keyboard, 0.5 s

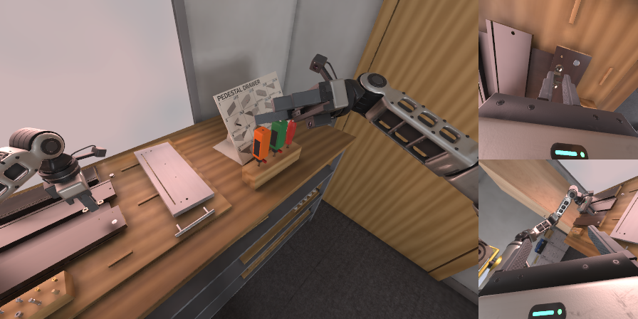R 54 160 312, -96 8 -25, -15 64 76, 110. L -414 434 304, -1 100 0, 69 0 -72, 18. Base. Camera 540, 0 66 75, 100 0 0

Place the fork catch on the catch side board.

L> d6 f18 w3 e3 x18
